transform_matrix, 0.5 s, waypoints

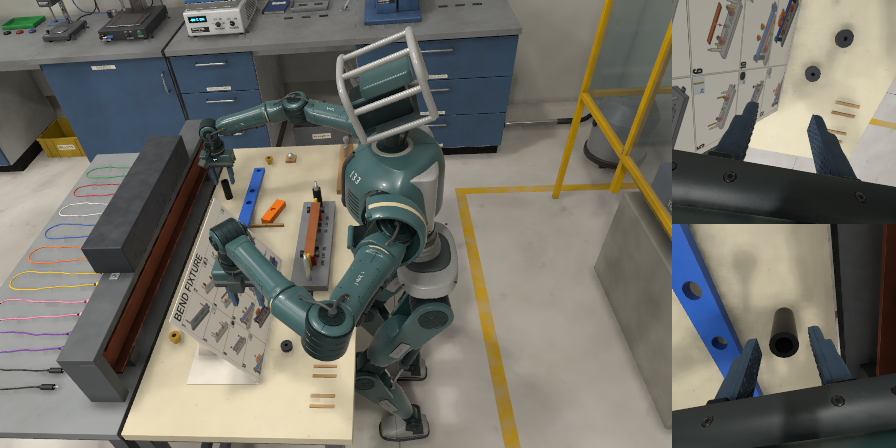R 617 -340 78, 0 0 -100, 100 0 0, 48. L 377 311 216, 0 1 -100, -100 1 0, 51. Base. Camera 54 1019 1099, 10 -73 -67, -99 -5 -9
right matrix: 0.004 1.000 -0.002 0.617 1.000 -0.004 0.002 -0.340 0.002 -0.002 -1.000 0.078; gripper: 0.048
left matrix: -0.009 -1.000 0.004 0.377 -1.000 0.009 0.006 0.311 -0.006 -0.004 -1.000 0.216; gripper: 0.051
base: 0.000 0.000 0.000

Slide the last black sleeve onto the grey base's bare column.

right matrix: 0.003 1.000 0.005 0.617 1.000 -0.003 0.007 -0.340 0.007 0.005 -1.000 0.059
left matrix: 0.000 -1.000 0.004 0.377 -1.000 0.000 0.006 0.311 -0.006 -0.004 -1.000 0.215
base: 0.000 0.001 -0.001
